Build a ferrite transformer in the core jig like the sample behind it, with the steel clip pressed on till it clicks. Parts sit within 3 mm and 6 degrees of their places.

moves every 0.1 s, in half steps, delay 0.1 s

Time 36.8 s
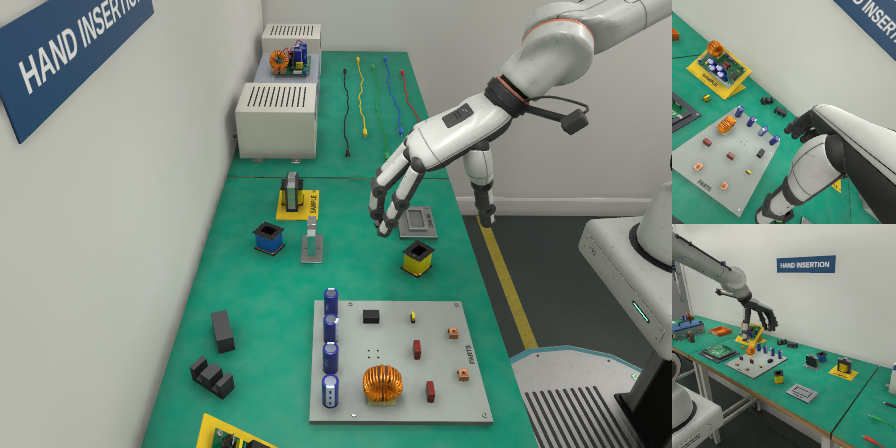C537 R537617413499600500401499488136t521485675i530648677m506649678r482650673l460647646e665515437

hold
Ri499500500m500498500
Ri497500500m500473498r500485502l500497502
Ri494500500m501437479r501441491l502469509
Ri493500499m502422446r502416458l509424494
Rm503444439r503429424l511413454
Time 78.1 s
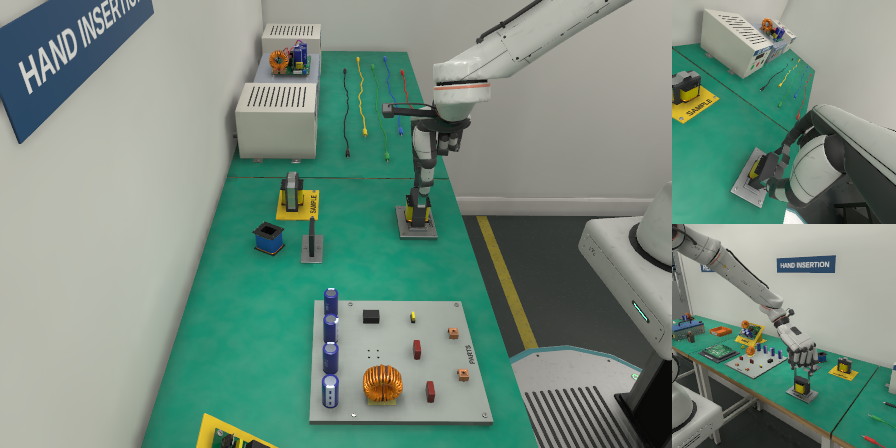C537 R543641484501600501499499600040t522525677i522608678m509564589r486561579l469559572e632517439

R500540500
R500540500
R502536500
R502532500
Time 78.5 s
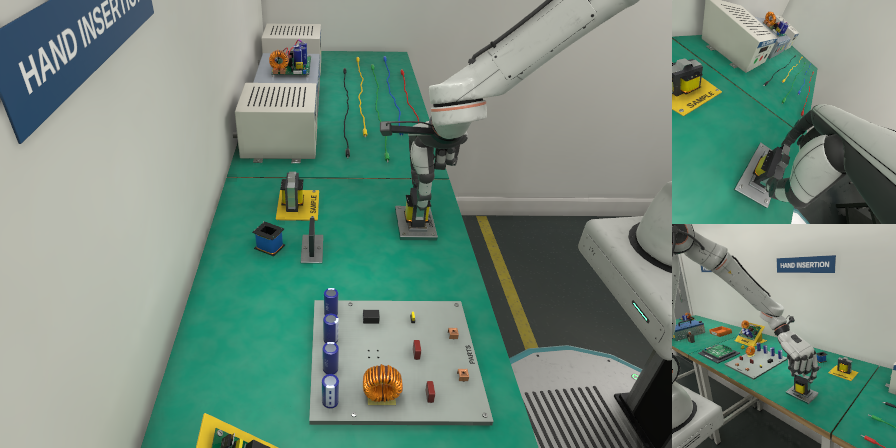C537 R543649484501600501499499600040t522525677i522608678m509564589r486561579l469559572e627519439

R502528500
R502522500
R504526501
R504532501
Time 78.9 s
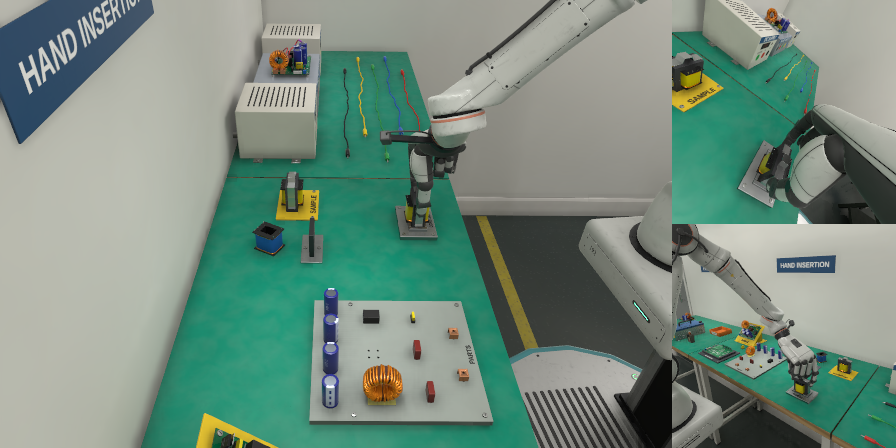C537 R543653484501600501499499600040t521525676i522609678m509564589r486561579l469559572e624520440

R504532501
R504528501
R504512501
R504498501
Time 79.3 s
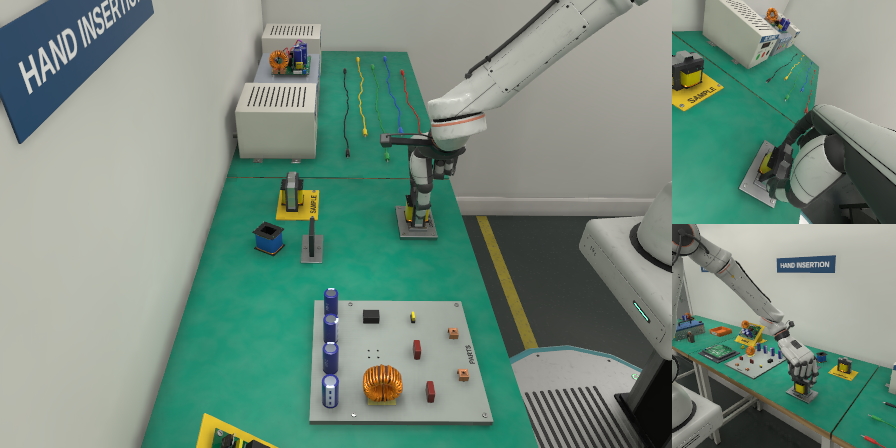C537 R543654484500600501499499600040t521525676i522608678m509564589r486561579l469559572e623520440

R504490501
R502484500t503541490
R500482500
R500484500
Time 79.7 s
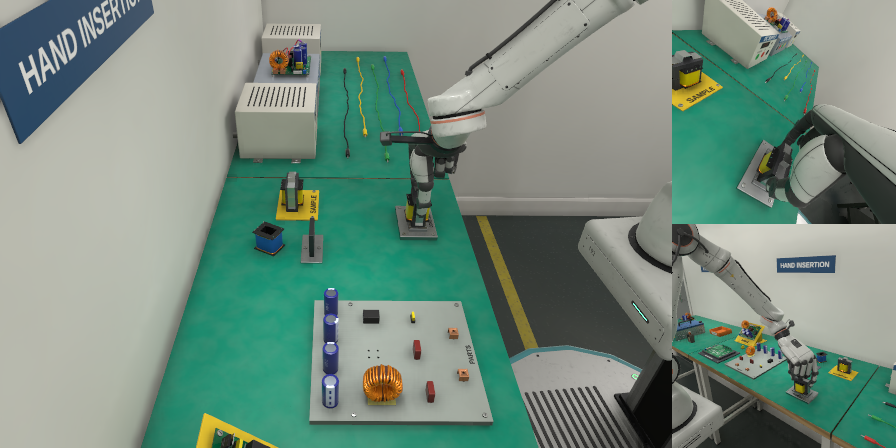C537 R543652484501600501499499600040t522525677i522608678m509564589r486561579l469559572e624520440

hold
hold
hold
R502500500
R502504500
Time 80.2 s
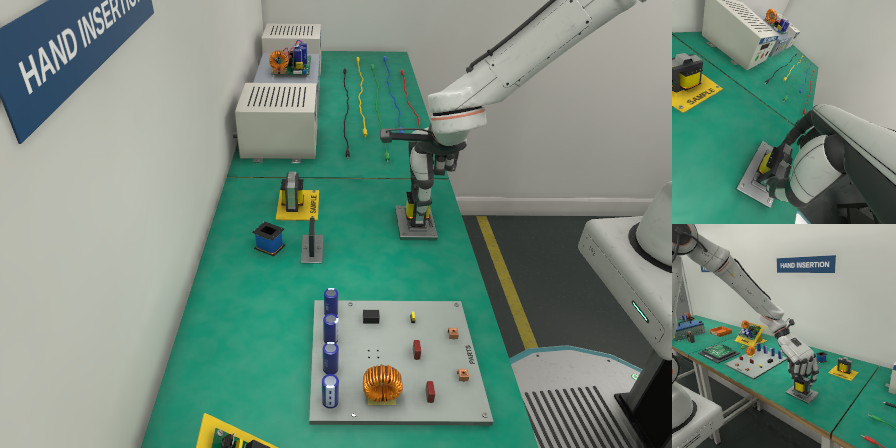C537 R543652484501600501499499600040t522525677i522608678m509564589r486561579l469559572e625520440

R502506500
R502504500
hold
hold
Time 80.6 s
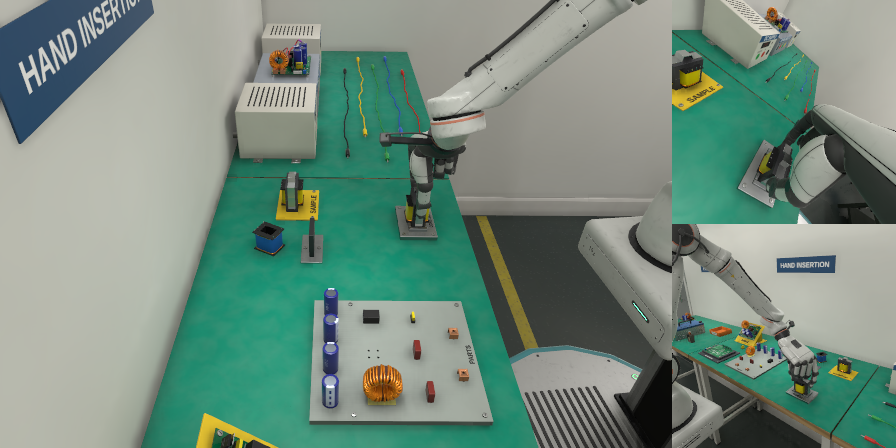C537 R543653484501600501499499600040t522525677i522608678m509564589r486561579l469559572e624520440

Rt502531493i503470493
R502494500t501511499i501490499
Rt500499500i500501500
Rt500499500i500501500
Rt500499500i500502500
Rt500499500i500502500
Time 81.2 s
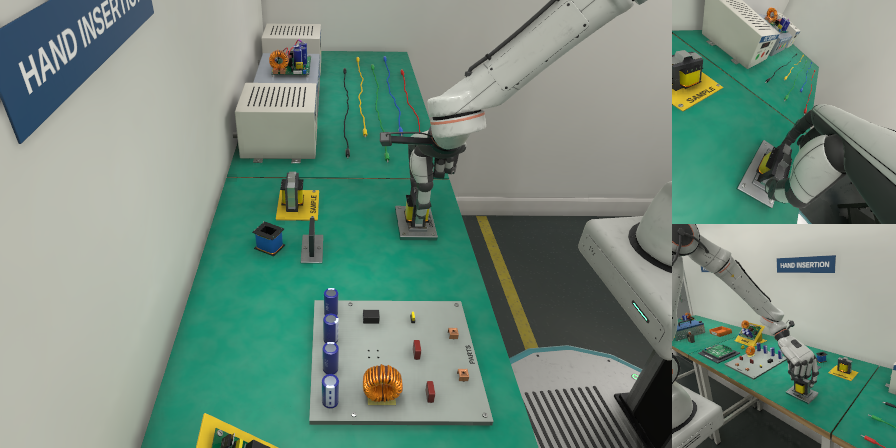C537 R543653484501600501499499600044t522522677i522611678m509564589r486561579l469559572e624520440

Rt500494500i500505500m500499503r500499502l500499502
R502498500t499490499i499509500m500499508
R502484500t499493500i499506500m500499508r500497508l501497507
R502466498t499498500i499502500m500500509r500498505l501498505
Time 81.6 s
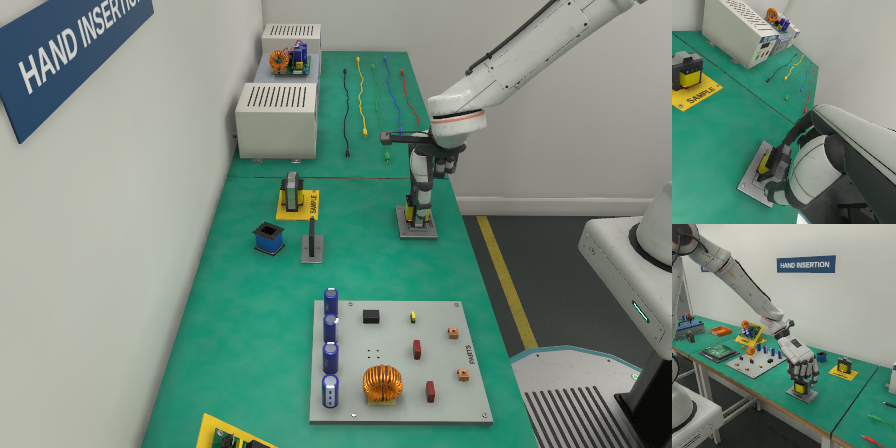C537 R543652484501600501499499600054t521515676i522618678m509563594r486560581l469558574e625520440

R502446498m500499508r500496506l501498508
R502434500m500499507r500499507
R508426501l501499505
R514424500m500500502r500501505
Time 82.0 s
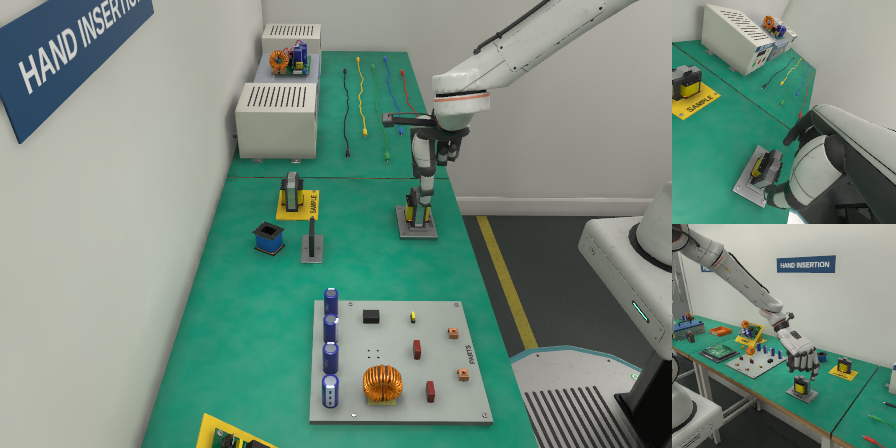C537 R543642484501600502499498600054t521514677i521618678m509562603r486556589l469556582e631518439

R522428499
R526436500l500500501
R522454501
R514470500
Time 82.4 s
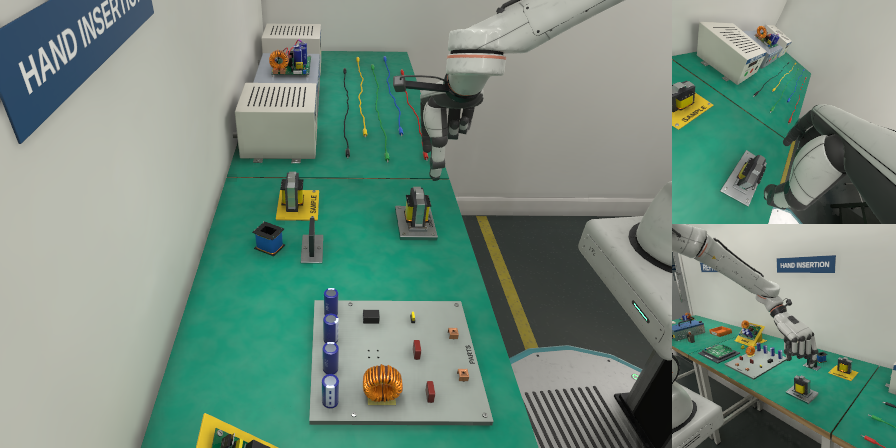C537 R548627484501600502499498600054t521515677i521618678m509562605r486557594l470555584e643515437

R508486499
hold
hold
hold
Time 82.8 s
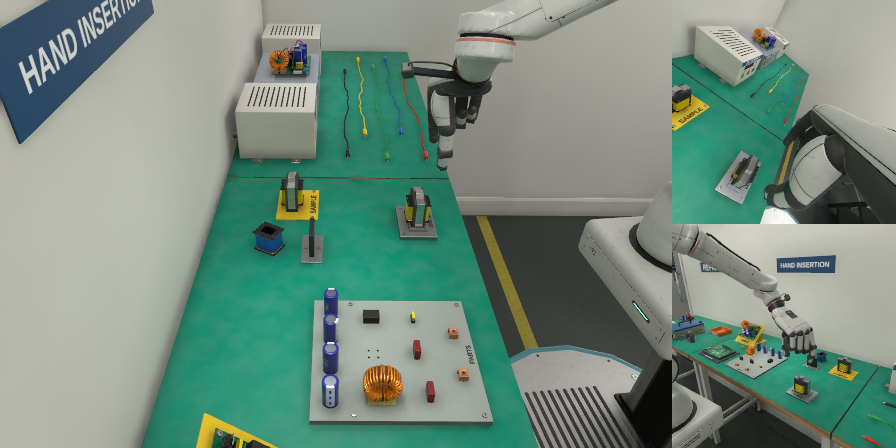C537 R550623484501600501499499600054t521515677i521618678m509562605r486557594l469555585e647515437

hold
hold
hold
hold
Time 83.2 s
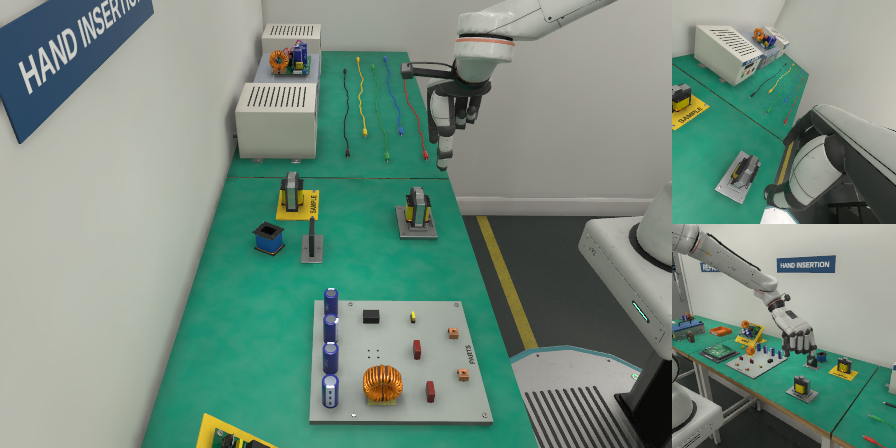C537 R550623484501600501499499600054t521515677i521618678m509562605r486557594l469555585e646515437

hold
hold
hold
hold
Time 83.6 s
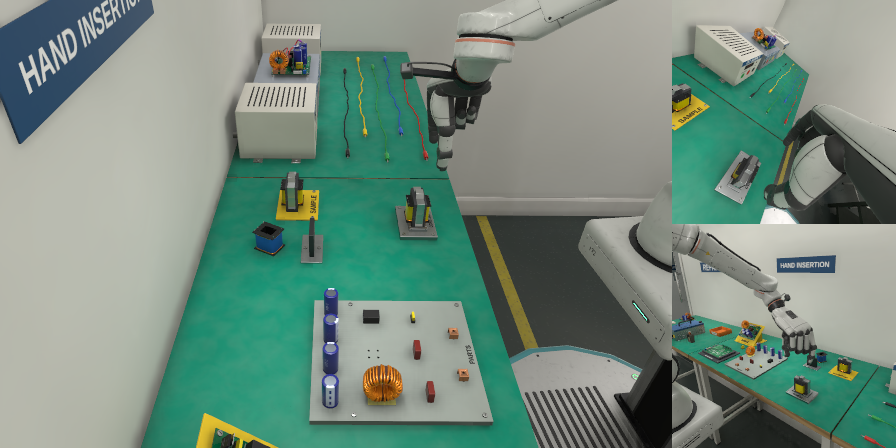C537 R550623484501600501499499600054t521515677i521618678m509562605r486557594l469555585e646515437

done
